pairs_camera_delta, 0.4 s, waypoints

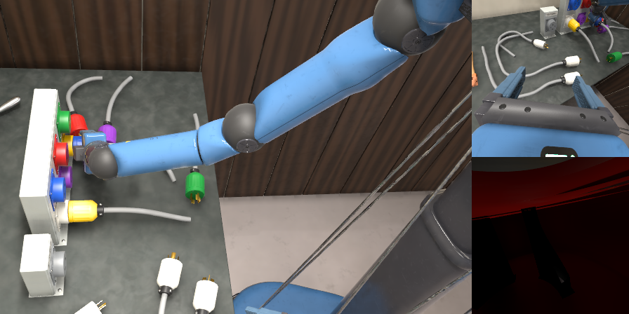R -381 -28 1271, -45 -18 88, 2 -98 -19, 56. L 10 333 920, -85 -7 52, 44 -62 65, 94. Base. Camera 1909, 16 -60 -78

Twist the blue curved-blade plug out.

R: position x=-1 y=+0 z=+0 rotation rx=-10.2 ry=+0.0 rz=-1.9 | L: position x=+0 y=+0 z=+0 | base forward=+0 left=+0 turn_left=+0.0
